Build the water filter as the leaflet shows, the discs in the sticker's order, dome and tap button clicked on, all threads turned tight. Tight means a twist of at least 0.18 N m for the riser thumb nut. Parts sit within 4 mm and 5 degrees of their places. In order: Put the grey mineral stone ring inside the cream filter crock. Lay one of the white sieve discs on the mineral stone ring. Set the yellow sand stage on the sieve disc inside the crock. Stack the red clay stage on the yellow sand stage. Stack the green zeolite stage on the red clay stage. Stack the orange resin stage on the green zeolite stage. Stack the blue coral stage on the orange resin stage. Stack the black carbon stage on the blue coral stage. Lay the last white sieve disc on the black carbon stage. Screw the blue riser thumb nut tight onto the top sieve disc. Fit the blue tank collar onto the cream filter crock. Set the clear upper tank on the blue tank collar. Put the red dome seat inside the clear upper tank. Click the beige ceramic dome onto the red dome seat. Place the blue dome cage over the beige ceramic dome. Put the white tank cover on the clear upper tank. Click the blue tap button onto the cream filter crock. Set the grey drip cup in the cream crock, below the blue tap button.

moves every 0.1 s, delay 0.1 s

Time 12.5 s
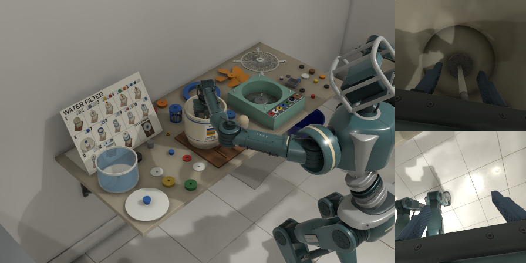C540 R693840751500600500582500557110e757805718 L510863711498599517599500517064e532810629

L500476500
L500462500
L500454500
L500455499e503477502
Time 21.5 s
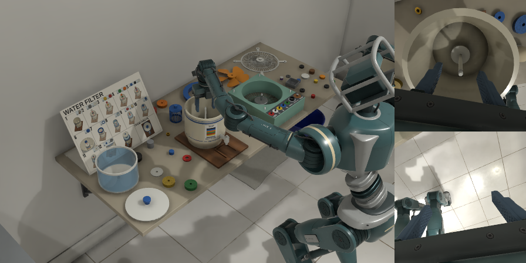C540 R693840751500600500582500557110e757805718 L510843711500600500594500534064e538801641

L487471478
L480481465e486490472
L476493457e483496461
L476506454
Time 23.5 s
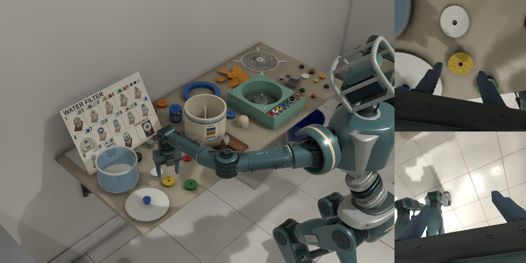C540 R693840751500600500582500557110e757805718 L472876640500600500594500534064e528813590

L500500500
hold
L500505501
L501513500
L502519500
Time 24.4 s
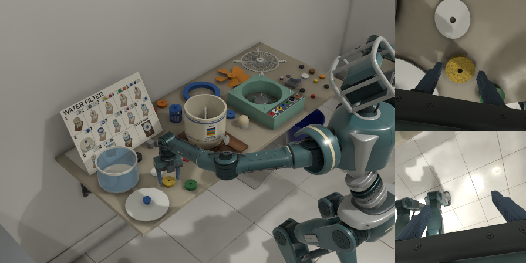C540 R693840751500600500582500557110e757805718 L472886640500600500594500534064e528816591

hold
hold
L500499500500500500495
hold
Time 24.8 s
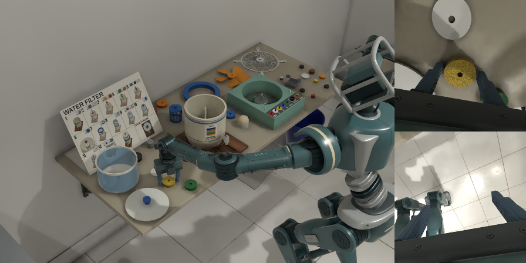C540 R693840751500600500582500557110e757805718 L472888640500600500594500534064e528817592

L500500500500500500495
hold
L500500500500500500495
hold
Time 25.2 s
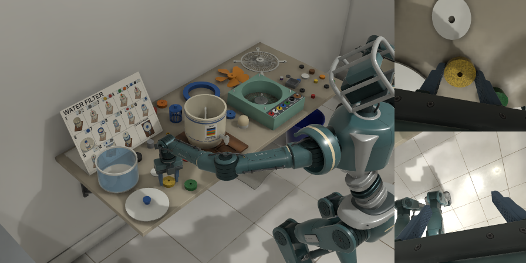C540 R693840751500600500582500557110e757805718 L472888640500600500594500534056e528817592

L500500500500500500495
hold
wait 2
L500488501
L501474503e500488496
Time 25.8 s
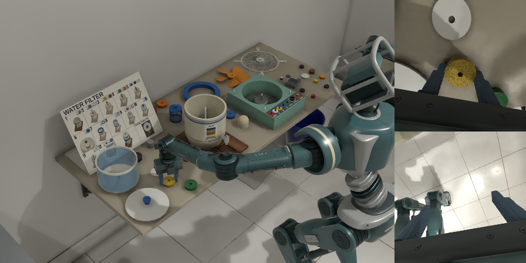C540 R693840751500600500582500557110e757805718 L472888640500600500594500533051e528817592

L506461509e498484498
L511455517
L514454524
L515455529
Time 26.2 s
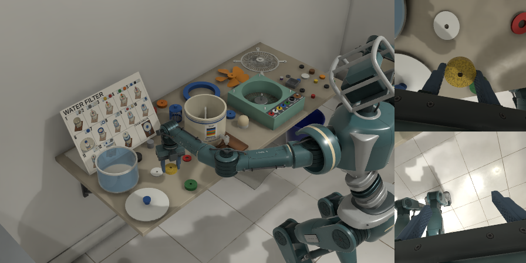C540 R693840751500600500582500557110e757804718 L476868647500600500594500534051e528810591

L516457532
L518460534
L519463536
L519465538e500484529
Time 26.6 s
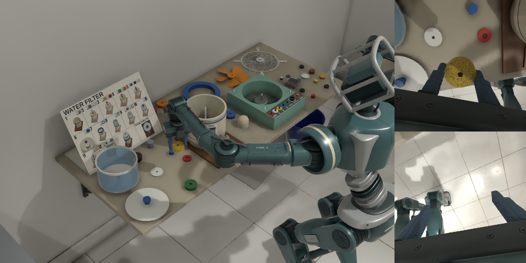C540 R693840751500600500582500557110e757804718 L483852659500600500594500534051e527806597

L519468541e502483533
L521472543
L523478545
L523482547
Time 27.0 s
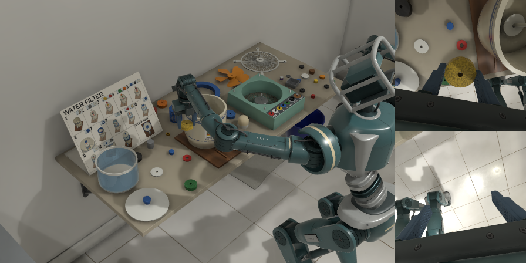C540 R693840751500600500582500557110e757804718 L493838680500600500594500534051e529799616

L524489548
L526495548
L526502546
L525507542e517497535
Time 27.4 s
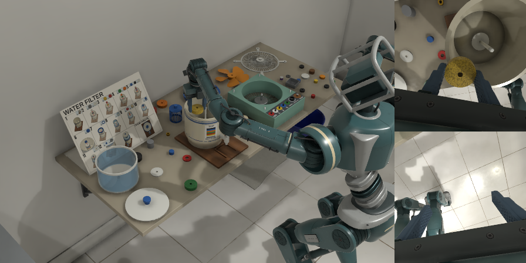C540 R693840751500600500582500557110e757804718 L503835698500600500594500534051e533797630

L519509532
L513507521
L507505510
L502502503
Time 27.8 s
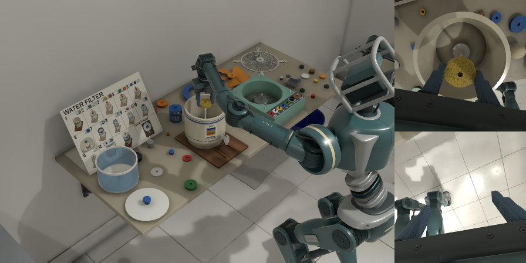C540 R693840751500600500582500557110e757805718 L511838711500600500594500534051e539796642

hold
hold
L500504499
L499509499
L499511500
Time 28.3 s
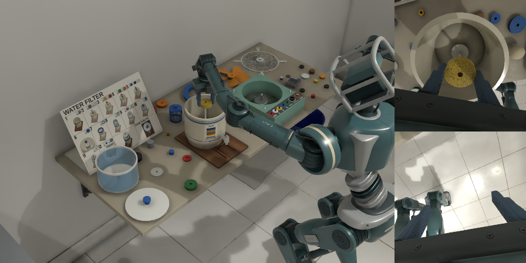C540 R693840751500600500582500557110e757805718 L511839711500600500594500534051e539797642

L500512500
L501518500
L500526500
L500534500
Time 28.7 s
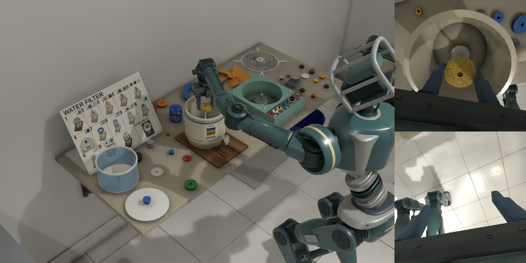C540 R693840751500600500582500557110e757805718 L511847711500600500594500534051e538802641

L500537499
L500532499
L500522500
L501511501
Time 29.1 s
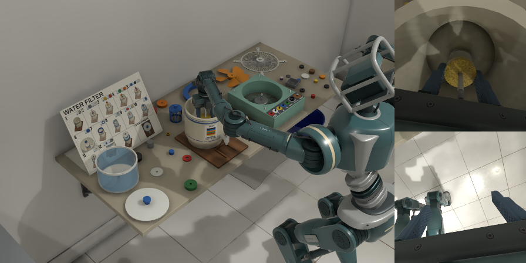C540 R693840751500600500582500557110e757805718 L510861711500600500594500534051e537809640

hold
hold
hold
L500499500500500499513
hold
